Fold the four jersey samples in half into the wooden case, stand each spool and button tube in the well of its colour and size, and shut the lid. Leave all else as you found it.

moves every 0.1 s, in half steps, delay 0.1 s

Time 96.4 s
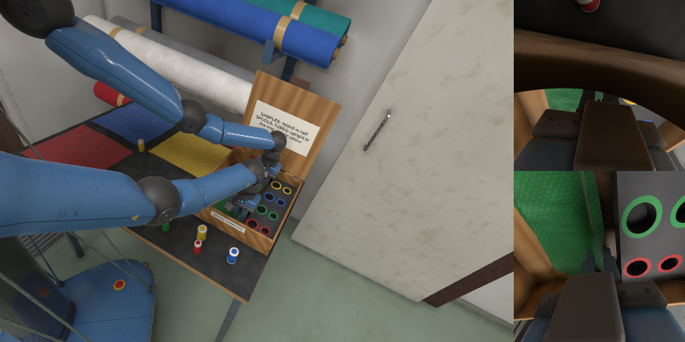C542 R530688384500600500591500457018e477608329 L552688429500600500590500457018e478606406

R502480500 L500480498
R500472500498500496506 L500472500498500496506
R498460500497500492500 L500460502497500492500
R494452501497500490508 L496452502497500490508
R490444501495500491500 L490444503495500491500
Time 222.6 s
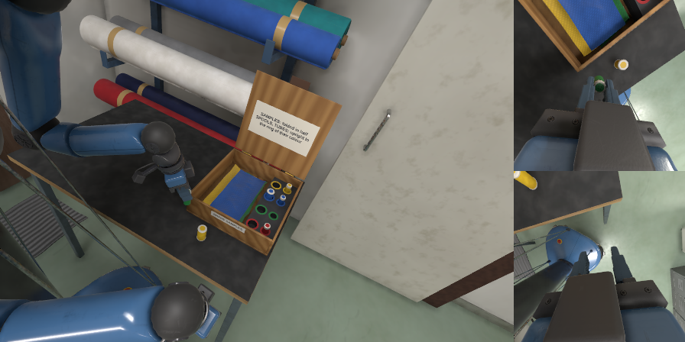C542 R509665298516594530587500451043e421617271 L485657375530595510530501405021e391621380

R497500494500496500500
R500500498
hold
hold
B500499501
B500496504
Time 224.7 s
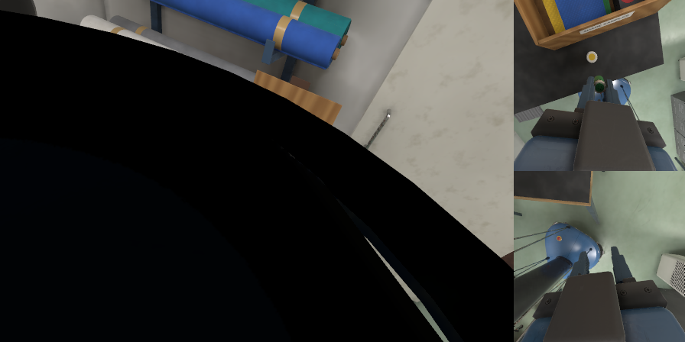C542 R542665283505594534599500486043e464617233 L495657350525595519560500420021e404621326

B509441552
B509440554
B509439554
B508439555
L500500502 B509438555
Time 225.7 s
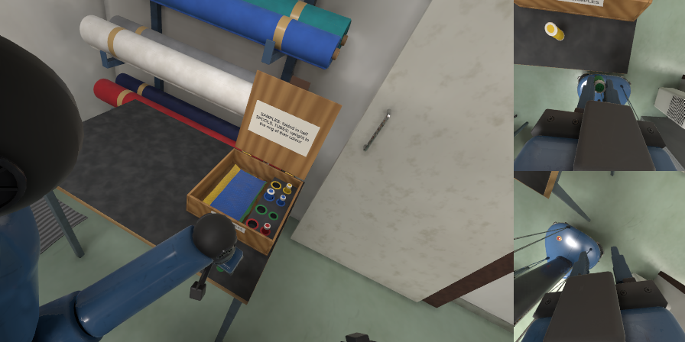C542 R589665283491594533596500527043e537617206 L519657325515595528587501451021e444621266

B508444550
B508446548
B507449546
B506452543
B506454540
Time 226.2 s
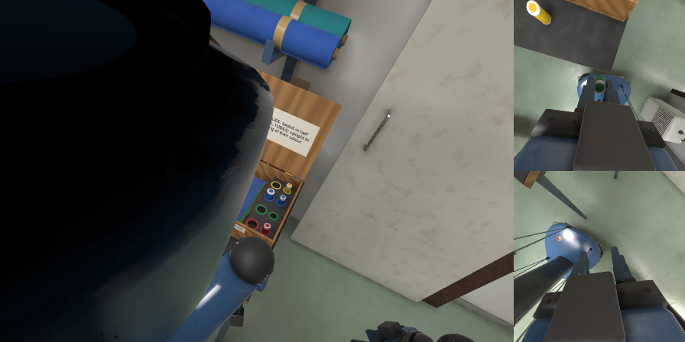C542 R609665290484594530589500545043e573617204 L532657317509595530595501469021e470621246

B505457537
B505461535
B504465532
B504469528
B503473524
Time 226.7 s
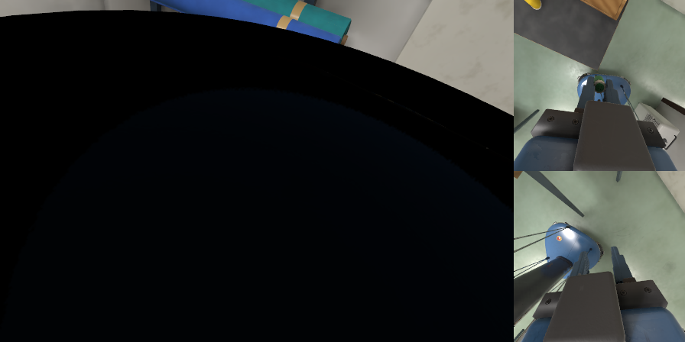C542 R623665296480594528583500556043e600617207 L543657313505595531598501482021e492621233

B503478520
B502482516
L498500500500500498500 B501486512
B500490508
B500495504
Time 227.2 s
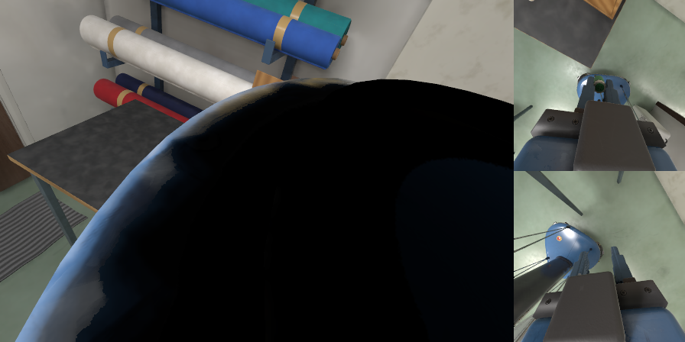C542 R629665300479594527579500562043e614617210 L548657312504595531599500488021e504621229

hold
hold
hold
B502497503
B505491509
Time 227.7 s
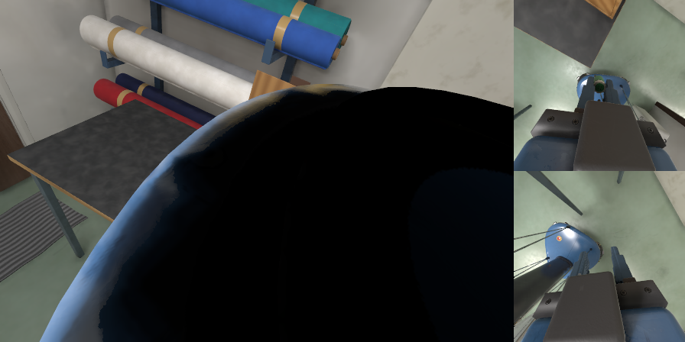C542 R629665301479594527578500562043e615617210 L548657312504595531599500489021e506621228

B508485516
B511480521
B515475527
B518470533
B521466538
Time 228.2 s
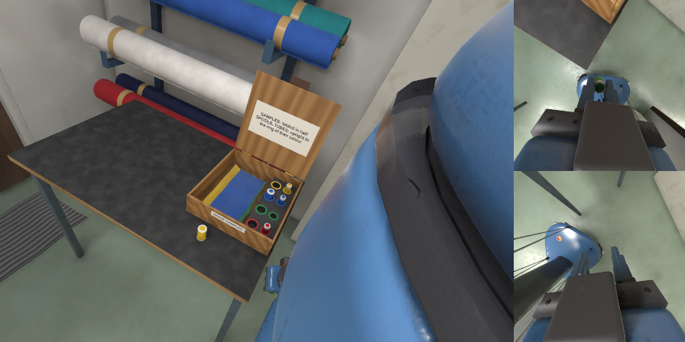C542 R634664310477594525573500568043e625617217 L552657315501595531600500497021e515621228

B523462542
B526458547
B529454552
B531451556
B533448559
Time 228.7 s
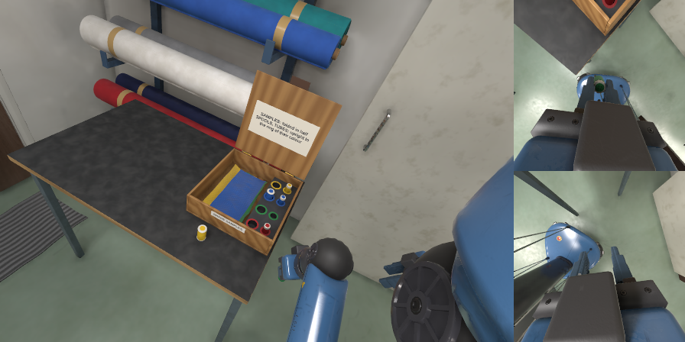C542 R641664334473594520560500580043e649617240 L560657324496595531599500515021e538621232

B535446562
B537443564
B537442565
B538441567
B539441568
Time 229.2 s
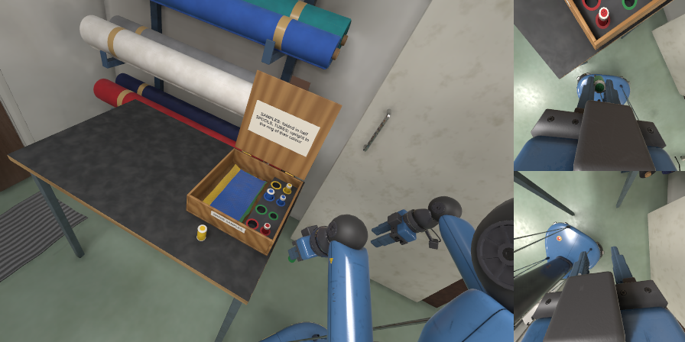C542 R645665369468594513538500592043e674617278 L569657339488595529592500539021e569621243

B539441567
B538441567
B537442566
B536443565
B535445562
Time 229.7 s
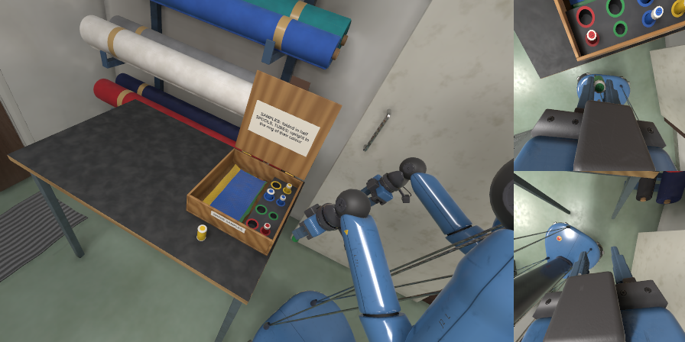C542 R639665404466594504513500599043e691617325 L573657356481595525579500561021e598621264

B533448559
B532450556
B530453553
B527457548
B523462543
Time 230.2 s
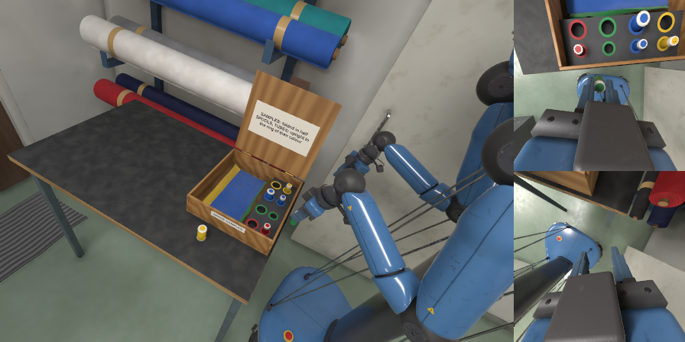C542 R626665433466594497491500600043e695617368 L573657371476595520564500577021e618621287

B520466538
B518470534
B515475528
B512481522
B508486516
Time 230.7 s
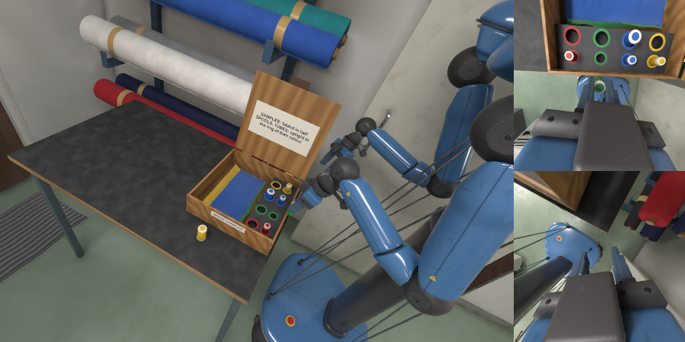C542 R616665448467594492478500597043e692617395 L571657380474595517553500585021e628621304

B505491510
hold
hold
hold
hold
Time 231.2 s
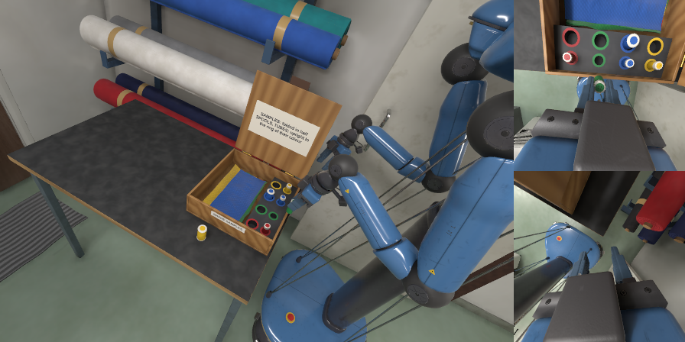C542 R614665450467594491475500597043e691617401 L571657381473595516551500586021e630621308

hold
hold
hold
hold
hold
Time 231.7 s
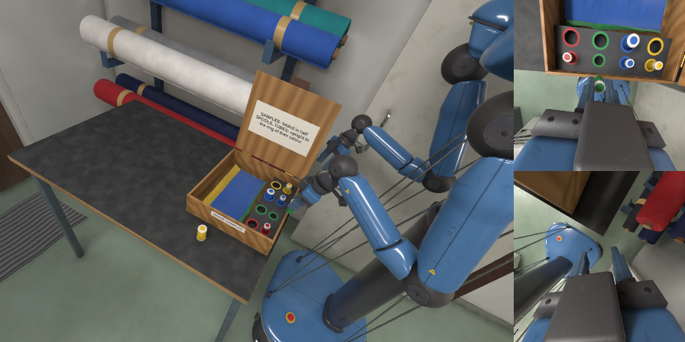C542 R614665450467594491475500597043e691617400 L571657381473595516551500586021e630621308

R494500499500496502500 L496500501500498500500
R482504498500492502500 L488504503
R467508498499488504500 L479506509500494500500
R455510498497482506500 L473510513500492500500
R443512497497476506500 L470514516500492500500
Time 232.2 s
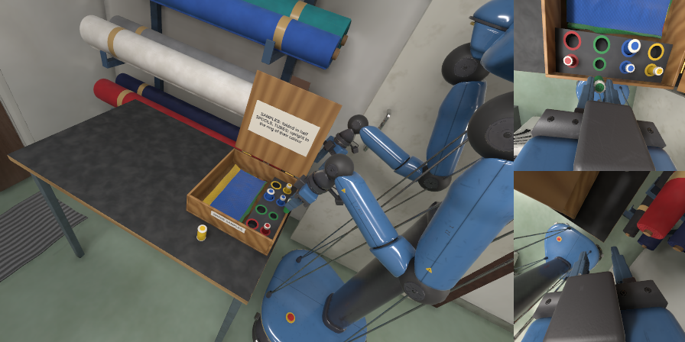C542 R609666450465593488468500595043e690618404 L567658383473595515548500588021e629622310

R435514496497474506500 L471518514498492500500
R435514496497476508500 L477520509500494500500
R437514500497478506500 L485524506500496502500
R440512502497484504500 L492526503500498502500
R442510505499490504500 L498528500
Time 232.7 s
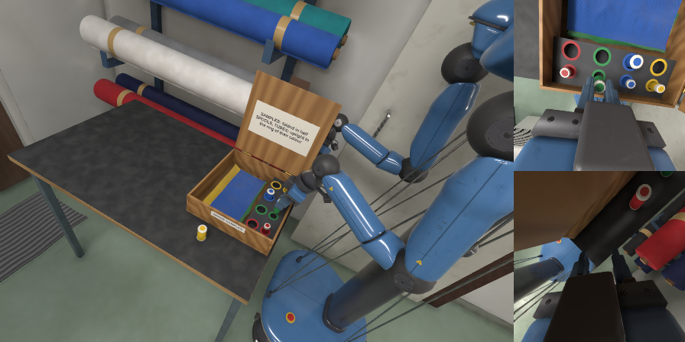C542 R591670450464590478448500585043e679623416 L561664386471595513543501590021e626623316

R447510509500494502500 L500526500
R447510511500496500500 L498522500
R447510513 L498516500
R447510513500498500500 L500508500
R447510513500496500500 L500504500
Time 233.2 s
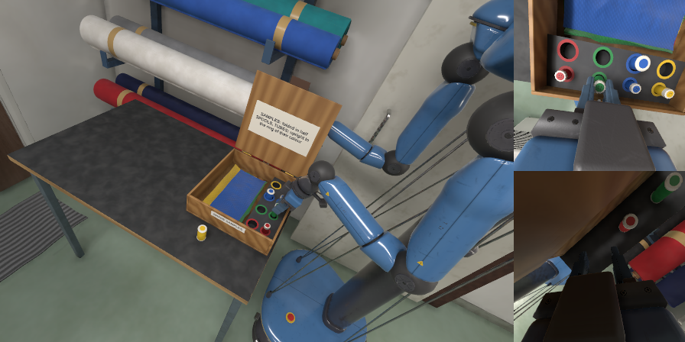C542 R576673452464590475444500583043e667625425 L561670386471595513543500590021e626623315

R449508511
R455506512
R459506513
R463506513500498502500
R467504512
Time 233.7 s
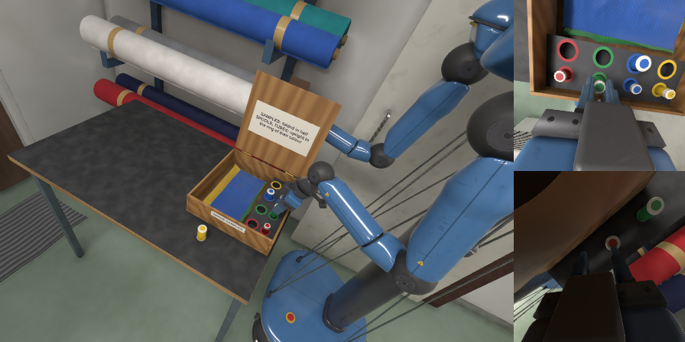C542 R563676456465590475442500582043e655625432 L561670386471595513543500590021e626623315

R473502509
R477500507
R485500506
R491502505
hold
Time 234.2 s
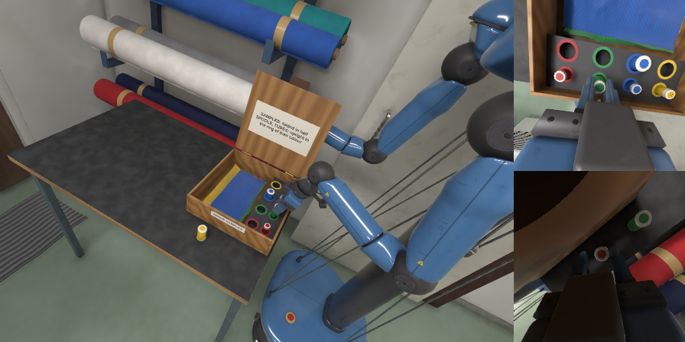C542 R557677458464590474441500581043e648624435 L561670386472595513543500590021e626623315

hold
hold
R500504500
R500510500 L500502502
R500516500 L500504502
R502520500 L500506502
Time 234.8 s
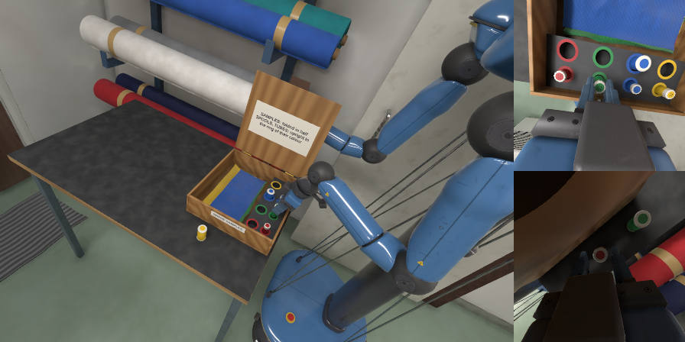C542 R556678459464590474442500581043e647624436 L561670386472595513543500590021e626623315

R500522500 L502508500
R500522500 L502508500
R500516500 L500508500
R500512502 L500506500
R500506502
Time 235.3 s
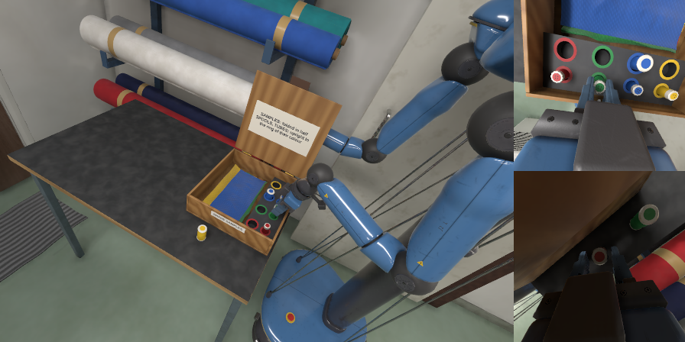C542 R556683459464590474442500581043e647624436 L561673386471595513543500590021e626623315

hold
hold
L500502500
L500506500
L500512500
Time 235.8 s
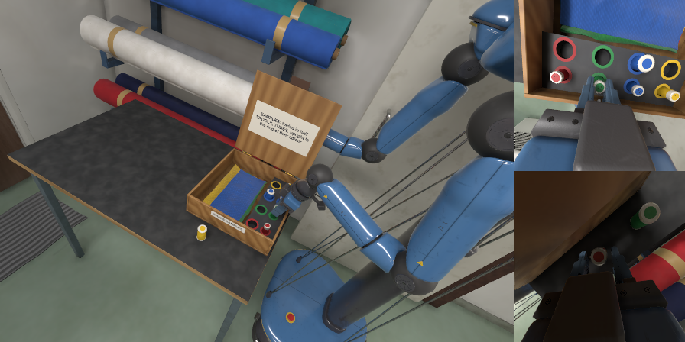C542 R556684459464590474442500581043e647624436 L561673386472595513543500590021e626623315

L500514498
L500514498
L500512500
L500508500
L500504500
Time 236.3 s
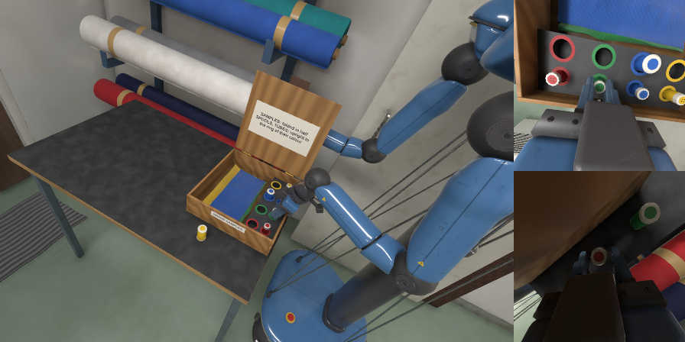C542 R556684459464590474442500581043e647624436 L561677386471595513543500590021e627623315

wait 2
R500500500500500500496 L500500500500500500510
L500500500500500500509
hold
R500500500500500500496
hold
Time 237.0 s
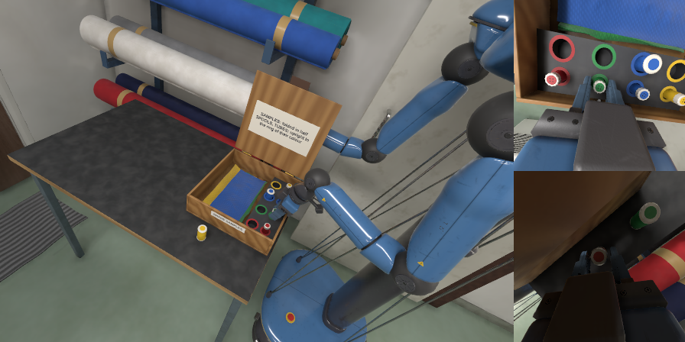C542 R556684459464590474442500581039e647624436 L561677386471595513543500590031e627623315

R500498500500500500496
hold
R500500498500500500496
hold
R502500500500500500496
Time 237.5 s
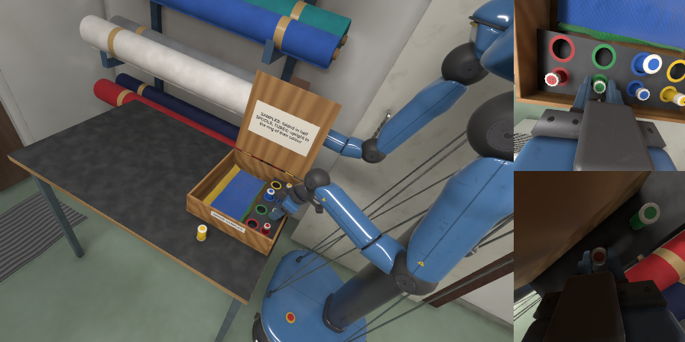C542 R556684459464590474442500581029e647624436 L561677386471595513543500590030e627623315

hold
hold
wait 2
R500496500 L500496500
R502492498 L500490500
R507484495 L502480500
